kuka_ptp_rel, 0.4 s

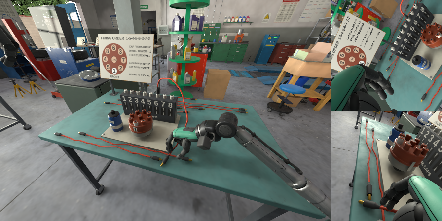R joints 46 40 -37 120 67 -71 9, 456 -34 850, -14 24 -96, 65 75 10, 24, tips 15 27 124, 23 66 125, 6 66 125, -10 40 66, -21 39 60. L joints 110 74 -45 100 90 -104 -12, 459 387 1181, 13 26 -96, -85 53 3, 24, tips 15 -27 124, 24 -66 125, 6 -66 125, -10 -40 66, -22 -39 59. Torso joints 172. Base. Head 0 22. Camera 191 0 1232, 82 0 -57, 0 -100 0

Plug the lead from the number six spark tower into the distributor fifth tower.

R: PTP_REL {A1 -0.52, A2 0.23, A3 -3.02, A4 5.10, A5 -10.57, A6 2.27, A7 0.92}
R: GRIP(24.0)
L: GRIP(24.2)
